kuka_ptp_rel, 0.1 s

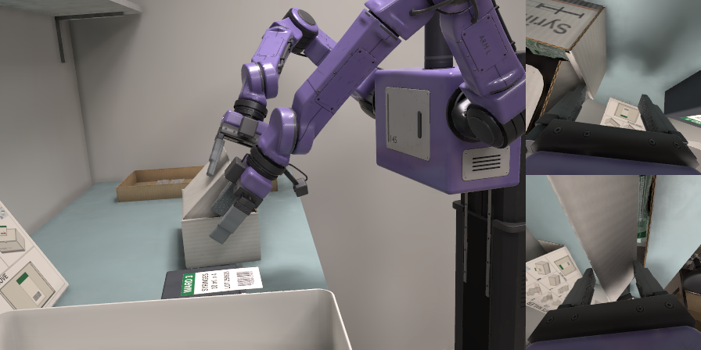R joints 134 10 55 95 -53 -48 -3, 543 58 161, 42 30 -86, -91 8 -42, 68. L joints 150 17 14 114 -86 -5 77, 586 166 106, 61 -25 -75, 18 97 -18, 94. Torso joints 692. Base. Camera 706 1080 391, -21 -95 -22, -97 23 -7

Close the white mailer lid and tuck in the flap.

R: PTP_REL {A1 -0.32, A2 -0.35, A3 -0.64, A4 0.52, A5 -0.99, A6 1.16, A7 0.44}
R: GRIP(67.6)
L: PTP_REL {A1 -0.11, A2 0.22, A3 0.14, A4 -0.08, A5 0.29, A6 -0.23, A7 -0.34}
